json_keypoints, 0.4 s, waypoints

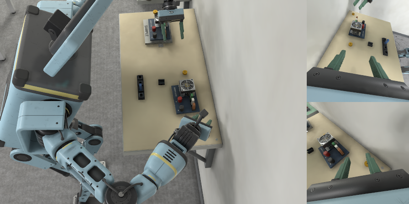R 604 -147 76, 45 69 -58, 84 -54 1, 44. L 533 273 119, 4 -81 -58, -100 -5 0, 68. Base. Camera 386 -881 1272, 2 57 -82, 100 -8 -3
{"right": {"points": [550.4, -229.5, 144.6, 576.9, -129.9, 75.3, 630.8, -164.5, 75.9]}, "left": {"points": [528.0, 370.7, 188.8, 488.7, 270.8, 119.3, 576.7, 275.2, 119.2]}, "base": [0.0, 0.0, 0.000]}

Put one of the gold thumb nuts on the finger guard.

{"right": {"points": [541.3, -246.4, 140.3, 586.3, -153.5, 71.2, 632.4, -197.9, 71.3]}, "left": {"points": [528.3, 370.7, 188.6, 489.1, 270.8, 119.1, 577.0, 275.2, 119.0]}, "base": [0.0, 0.1, 0.000]}
